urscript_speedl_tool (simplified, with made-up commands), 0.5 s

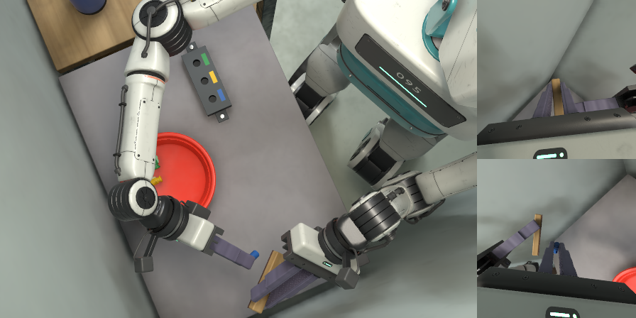R 6 1099 -91, 67 62 -41, -60 77 20, 13. L 44 1059 -151, -63 56 -54, -78 -48 41, 21. Base. Camera 1268, 0 100 8, 100 0 0

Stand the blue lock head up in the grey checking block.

right: speedl(in_tool([-0.189, 0.111, -0.087, -0.17, 0.45, -0.66]), a=5)
right: rq_move(255)
left: speedl(in_tool([0.000, 0.000, 0.000, 0.00, 0.00, 0.00]), a=5)
left: rq_move(255)
set_base([0.000, 0.000, 0.000])
